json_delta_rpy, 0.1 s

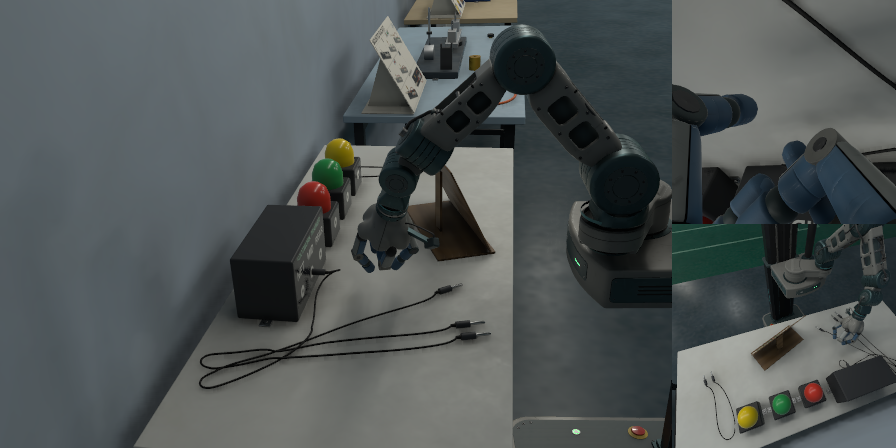R 561 30 82, 22 -33 -92, 94 33 10, 34, tips 0 -41 158, -24 0 99, 0 12 158, -21 0 125. Base. Camera 486 1364 833, 10 -89 -44, -99 -8 -6

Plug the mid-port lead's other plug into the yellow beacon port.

{"arm": {"position": {"x": -7.3, "y": 1.7, "z": -1.1}, "rotation": {"roll": -1.9, "pitch": 3.0, "yaw": 5.3}}}
